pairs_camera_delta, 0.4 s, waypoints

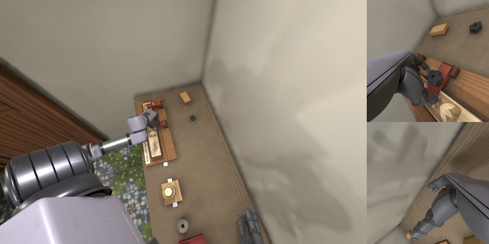R 260 355 548, -5 -85 53, 47 44 76, 96, tips 15 -12 123, 26 105 124, 5 106 125, -16 106 122, -40 102 103. L -183 5 882, -1 45 90, -24 87 -43, 35, tips 15 -12 125, 24 -81 125, 5 -43 74, -11 -40 66, -27 -38 59. Base. Head 50 63. Camera 1651, 0 -45 -89

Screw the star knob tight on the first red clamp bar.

R: position x=+0 y=+0 z=+0 thumb thumb_x=+0 thumb_y=+0 thumb_z=+0 index index_x=+0 index_y=+0 index_z=+0 | L: position x=+11 y=-4 z=+2 rotation rx=-0.7 ry=+0.4 rz=+0.3 grip=-4 thumb thumb_x=+0 thumb_y=-4 thumb_z=+0 index index_x=-1 index_y=+4 index_z=+0 middle middle_x=+0 middle_y=+0 middle_z=+0 ring ring_x=+0 ring_y=+0 ring_z=-1 little little_x=+0 little_y=+0 little_z=+0 | base forward=+0 left=+0 turn_left=+0.0
